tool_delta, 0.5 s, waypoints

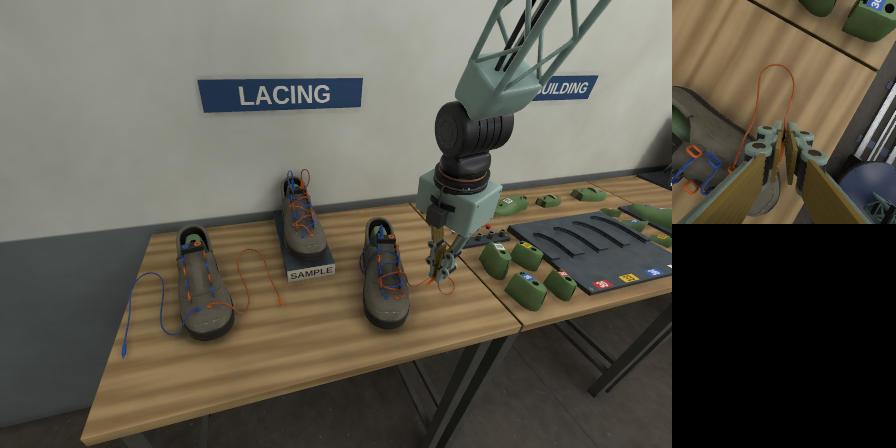R 251 469 512, 11 99 11, 60 2 -80, 5. Camera 585, 2 56 83, 100 -3 0

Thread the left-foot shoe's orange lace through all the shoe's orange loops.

R491481451489517554495
